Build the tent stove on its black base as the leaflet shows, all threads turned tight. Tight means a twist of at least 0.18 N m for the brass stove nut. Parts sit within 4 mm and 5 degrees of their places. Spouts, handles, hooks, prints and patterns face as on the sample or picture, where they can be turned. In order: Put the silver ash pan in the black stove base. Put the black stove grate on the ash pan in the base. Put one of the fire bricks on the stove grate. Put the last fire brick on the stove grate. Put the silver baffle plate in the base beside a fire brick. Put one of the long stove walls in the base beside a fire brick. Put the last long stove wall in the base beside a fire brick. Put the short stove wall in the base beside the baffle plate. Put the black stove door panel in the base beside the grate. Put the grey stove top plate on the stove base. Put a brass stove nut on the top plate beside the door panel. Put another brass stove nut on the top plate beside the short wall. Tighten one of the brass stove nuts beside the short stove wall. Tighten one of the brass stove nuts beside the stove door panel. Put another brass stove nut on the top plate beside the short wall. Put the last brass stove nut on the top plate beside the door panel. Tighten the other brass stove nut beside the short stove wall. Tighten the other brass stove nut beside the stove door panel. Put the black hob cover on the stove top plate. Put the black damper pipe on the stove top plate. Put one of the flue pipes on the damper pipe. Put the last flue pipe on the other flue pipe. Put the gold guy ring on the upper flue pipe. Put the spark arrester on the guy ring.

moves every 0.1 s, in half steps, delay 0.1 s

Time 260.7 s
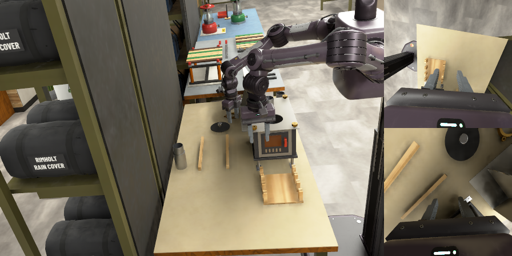C529 R523736680500600500567500574050e588630685 L535674519500600500400500496044e591584473

L483490469497484501500
hold
L503498503500500500500
hold
hold
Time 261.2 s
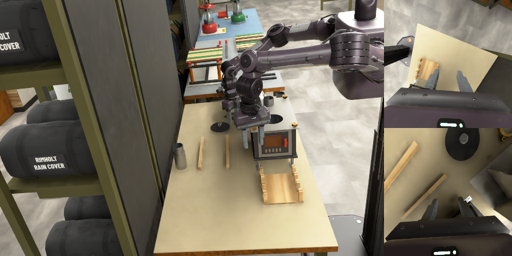C529 R523736679500600500567500574050e588630685 L530672511500600500402500480044e592585472

hold
L503500499 B502497500
B507488500
B514475500
L498498510 B521463500
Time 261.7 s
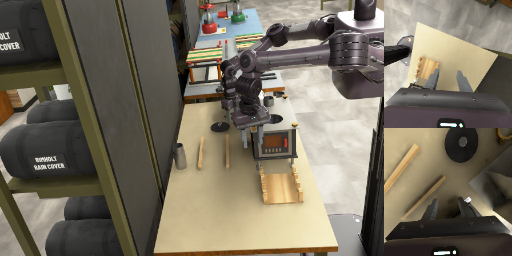C529 R521735682500600501567500574050e587630687 L529672513500600501402500480044e591585474

B526455500
B528451499
B528452499
B525457500
B520467500
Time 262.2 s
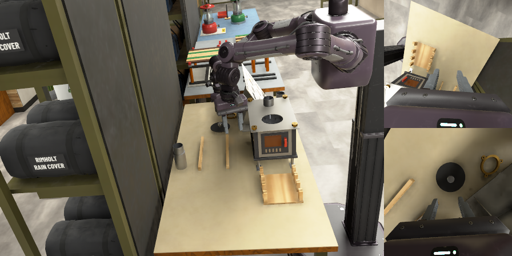C529 R508737711500600500567500574050e575631712 L515672543500600500402500480044e578585500

B513478500
B505490500
hold
hold
hold
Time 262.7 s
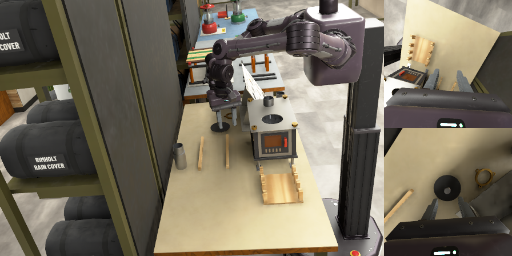C529 R504736718500600500567500574050e570630724 L511672550500600500402500480044e573585510

hold
hold
hold
hold
hold
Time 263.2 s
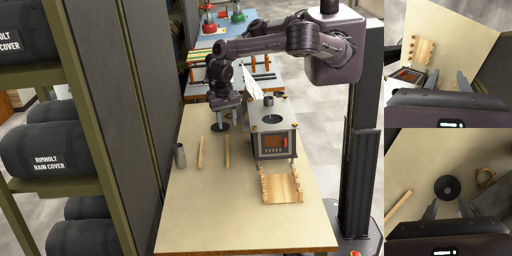C529 R504737718500600500567500574050e569631723 L511672550500600500402500480044e573585511

hold
R503518497500496500500
R503542499500490500500
R503560497500486500500
R502568496500484500500
